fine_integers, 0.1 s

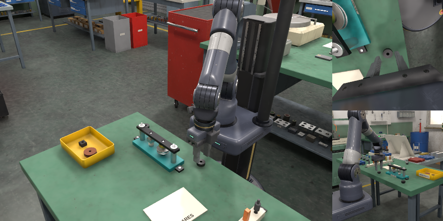R 408 192 863, 0 0 -100, -100 0 0, 40. Base. Camera 999 660 1475, -58 -64 -51, -74 67 1
40809,19203,86321,-22157,22256,16,3976,0,0,0

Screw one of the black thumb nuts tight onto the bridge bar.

40781,19198,85969,-22152,22235,32,3976,-5,3,1
